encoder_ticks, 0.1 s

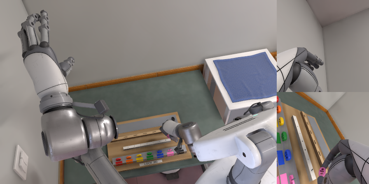R joints 18 47 -64 129 -8 -84 66, 478 -200 61, 10 -18 -98, 99 12 8, 9, tips 17 33 122, 18 69 124, 7 48 72, -11 45 64. L joints 83 10 14 137 17 -101 37, 504 146 852, 77 -62 -17, -35 -19 -92, 104, tips 9 10 133, 25 -112 135, 6 -113 135, -11 -113 131. Torso joints 810. Base. Camera -7 313 1235, 52 -39 -76, -66 -75 -8
2251,2580,1320,3510,1960,1095,2803,9,17,33,122,18,69,124,7,48,72,-11,45,64,2996,2160,2213,3609,2244,894,2471,104,9,10,133,25,-112,135,6,-113,135,-11,-113,131,810,0,0,2048

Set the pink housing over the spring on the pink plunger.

2298,2584,1185,3510,1839,1091,2658,0,17,37,121,19,63,122,7,48,70,-11,46,62,2996,2160,2213,3609,2244,894,2471,104,9,10,133,25,-112,135,6,-113,135,-11,-113,131,810,0,0,2048
